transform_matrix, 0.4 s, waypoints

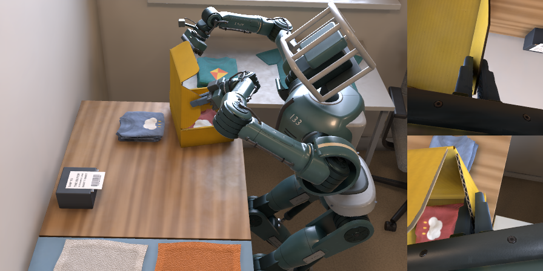R 482 -400 218, 56 24 -79, 39 -92 0, 3. L 421 -147 222, 83 -19 -53, 22 98 -1, 8. Base. Camera 432 1168 1220, -3 -75 -66, -100 1 3
right matrix: 0.726 0.395 0.564 0.482 0.310 -0.919 0.244 -0.400 0.614 -0.003 -0.789 0.218; gripper: 0.003
left matrix: -0.516 0.221 0.827 0.421 0.110 0.975 -0.191 -0.147 -0.849 -0.008 -0.528 0.222; gripper: 0.008
base: 0.000 0.000 0.000

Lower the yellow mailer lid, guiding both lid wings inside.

right matrix: 0.778 0.191 0.598 0.472 0.145 -0.982 0.125 -0.380 0.611 -0.010 -0.792 0.217
left matrix: -0.528 0.056 0.847 0.428 0.023 0.998 -0.052 -0.145 -0.849 -0.007 -0.528 0.222; gripper: 0.009
